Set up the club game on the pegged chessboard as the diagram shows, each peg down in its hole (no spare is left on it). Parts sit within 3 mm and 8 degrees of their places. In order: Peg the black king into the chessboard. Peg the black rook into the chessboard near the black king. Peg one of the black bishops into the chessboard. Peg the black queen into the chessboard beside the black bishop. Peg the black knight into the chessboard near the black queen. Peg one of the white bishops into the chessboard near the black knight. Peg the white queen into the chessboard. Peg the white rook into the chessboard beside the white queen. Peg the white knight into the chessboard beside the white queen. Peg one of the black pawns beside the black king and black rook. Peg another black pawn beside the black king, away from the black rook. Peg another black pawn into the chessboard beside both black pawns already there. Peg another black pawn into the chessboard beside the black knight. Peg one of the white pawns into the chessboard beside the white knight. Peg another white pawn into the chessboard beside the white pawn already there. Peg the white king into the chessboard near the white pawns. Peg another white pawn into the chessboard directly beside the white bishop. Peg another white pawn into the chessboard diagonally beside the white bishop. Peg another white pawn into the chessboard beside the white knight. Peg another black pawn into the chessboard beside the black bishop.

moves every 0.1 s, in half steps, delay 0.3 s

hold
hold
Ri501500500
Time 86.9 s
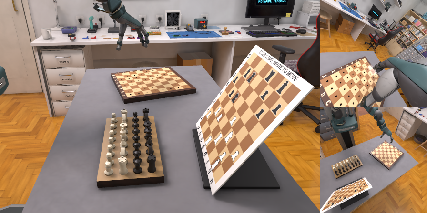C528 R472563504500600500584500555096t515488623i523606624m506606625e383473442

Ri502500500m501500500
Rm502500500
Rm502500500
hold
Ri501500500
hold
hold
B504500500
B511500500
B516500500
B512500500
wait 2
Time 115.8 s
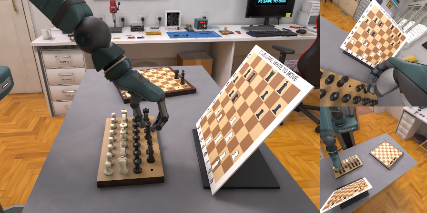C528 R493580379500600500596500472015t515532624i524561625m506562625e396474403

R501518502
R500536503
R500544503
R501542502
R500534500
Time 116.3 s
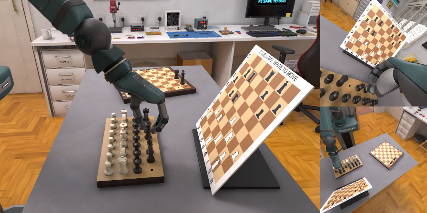C528 R493580378500600500596500472015t515532624i524561625m506562625e397475402

R500526500
hold
R500504500
hold
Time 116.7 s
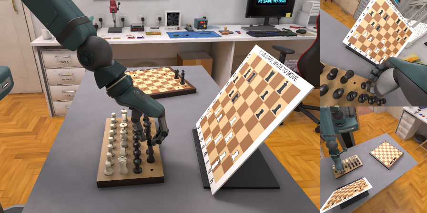C528 R493590379500600500596500472015t515532624i524561625m506562625e401479401

Rt500506500i500495500m500496500
hold
Rt500506500i499495500m500496500
Rt500500499i499500500m500496500
Rt500500499m500495500
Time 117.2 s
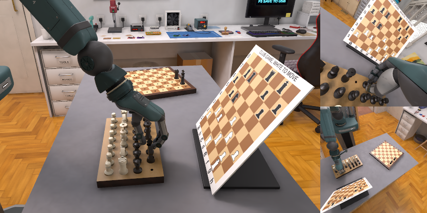C528 R493592379500600500596500472013t515533625i524560625m506561625e402479401

Rt500505499i500497499m500500499
Rt500507498i500496499m500501499
hold
Rt501505499m500498499
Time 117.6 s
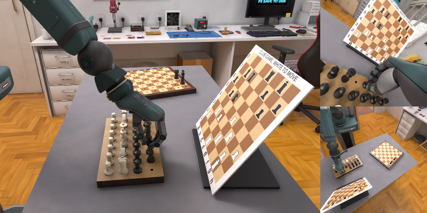C528 R493592379500600500596500472008t515535624i524558626m506557626e402479401

hold
hold
R500488500
R500476500
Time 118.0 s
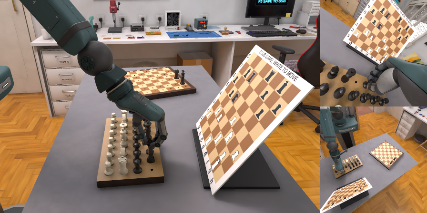C528 R493592379500600500596500472006t515537624i524557626m506558625e402479401

R500460503
R500448510500498500500
R502436533500494500500
R504432561500488500500
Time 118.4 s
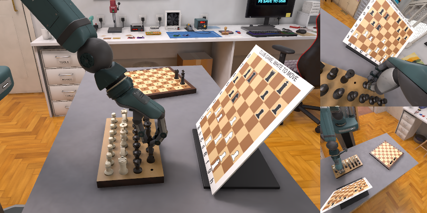C528 R493589379500600500596500472006t515537625i524557626m507558625e401478401

R505442585500484500500
R505460603500480500500
R506478611501478502500
R509488615501478502500
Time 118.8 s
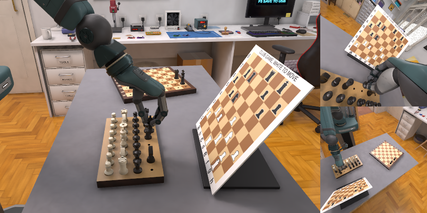C528 R493577386500600500597500477006t515537625i524557626m507558625e394473405

R508496617500478500500
R507500619502478499500
R507500619502478499500
R508500617500478500500
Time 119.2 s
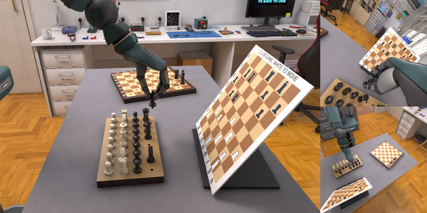C528 R495571405500600500599500490006t515537625i524557626m507558625e392471413

R508500617501478502500
R507500619501480502500
R507500619502480499500
R507500619502480499500
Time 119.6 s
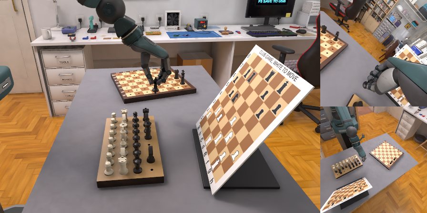C528 R496570429500600500600500506006t515537625i524557626m507558625e393471420

R505500617502480499500
R505500617500480500500
R505500617500482500500
R505500617502482499500
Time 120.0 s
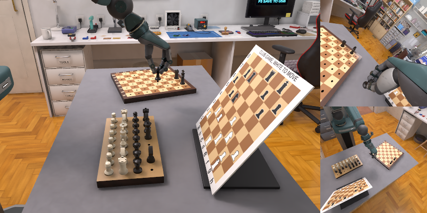C528 R498570456500600500597500523006t515537625i524557626m507558625e397474428

R504500618502482499500
R504500615502484499500
R505500617502484499500
R506502614500484500500
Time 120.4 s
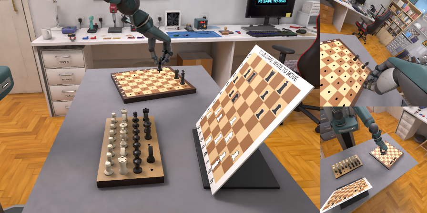C528 R500570477499600500594501535006t515537625i524557626m507558625e401480437

R504508615500484500500
R505518613502486499500
R506532607502488499500
R503546594502488499500
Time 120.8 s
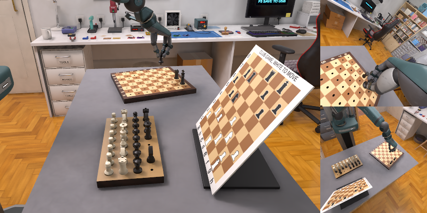C528 R501571502500600500588500547006t515537625i524557626m507558625e405488448

R502556565
R502558533502496499500
R499548513
R500534503
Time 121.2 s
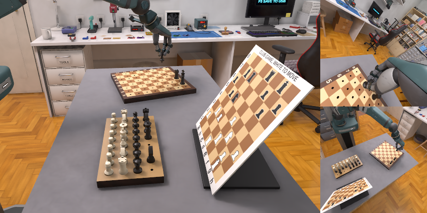C528 R503577527500600500582501557006t515537625i524557626m507558625e410504459

R500518500
hold
hold
hold
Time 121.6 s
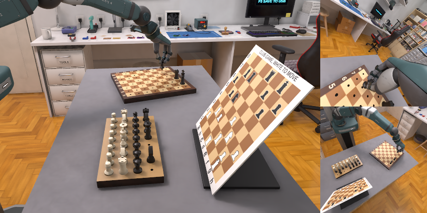C528 R503587531500600500581500558006t515537625i524557626m507558625e412511462

R499500498
R498502497
R499506498
R500508500
R500510500
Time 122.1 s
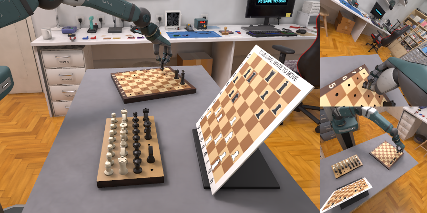C528 R503588532500600500581500558006t515537625i524557626m507558625e412511462

R500510500
hold
hold
hold
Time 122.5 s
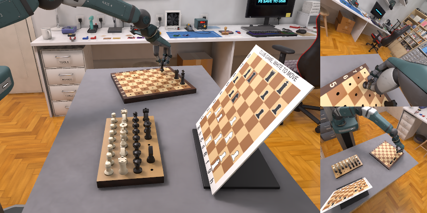C528 R503590531500600500581500558005t515537625i524557626m507558625e413512462

R496508498t503508498i499495499m499497499
R496514498t503511497i498494498m499495498
R496514498
R496514498i498493497
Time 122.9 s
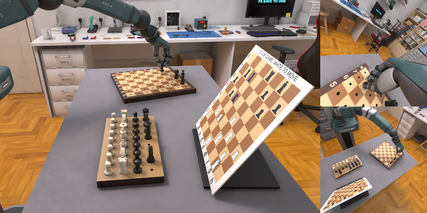C528 R503590531500600500581500558005t515537625i524557626m507558625e413512462

hold
hold
hold
R499504498
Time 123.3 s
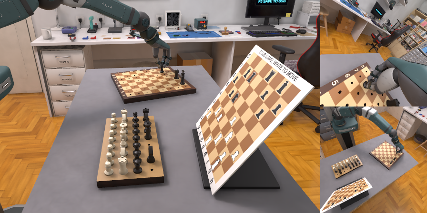C528 R502592531500600500581499558004t516538625i524557625m506557624e413512462

R499502498t501508497i499495498m500497499
Rt500503499i500498499m500499499
Rt500499500i500501500m500501500
R498502501t500497500i500503500m500503500
Rt500495500i500505500m500505500
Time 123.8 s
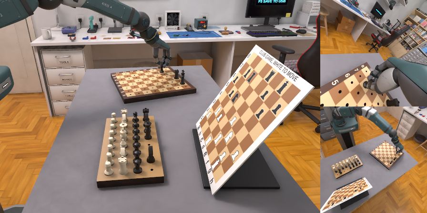C528 R502592531500600500581500558005t516537624i524557625m506557624e413511462

R500500500t500493500i500506500m500507501
Rt500495500i500505500m501507501
Ri500502500m501502501
Rm501499500
R501496502i500499500
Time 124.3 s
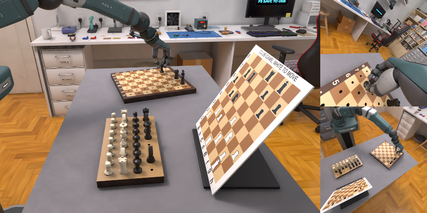C528 R502592531500600500581500558017t516531625i524563625m506564625e413512462

R503488500
R503476500
R502460499
R499438496
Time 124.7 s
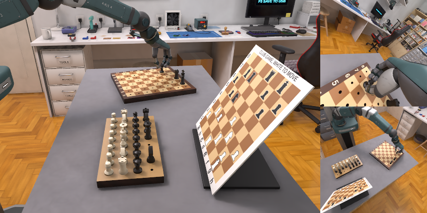C528 R502591531500600500581500558019t516530624i524564625m507564625e413512462

R497426482500502500500t500498500i500502500m500501500
R496442446500506500500
R493470409500510500500
R492490393500514500500
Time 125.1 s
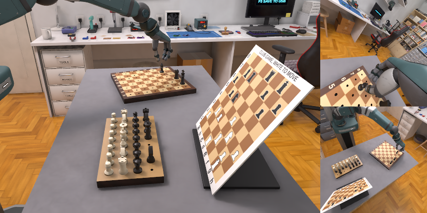C528 R503581531500600500582500558019t516530624i524563625m507564625e411508461

R492496390498514501500
R492498390498514501500
R492498387498516501500
R492498387498516501500
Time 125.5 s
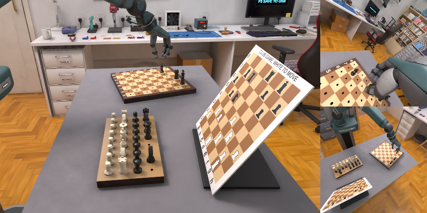C528 R501575512501600501586499551022t515528624i524565625m507565625e407494453

R492500387498516501500
R492500387500518500500
R492500387500518500500
R492500387498518501500
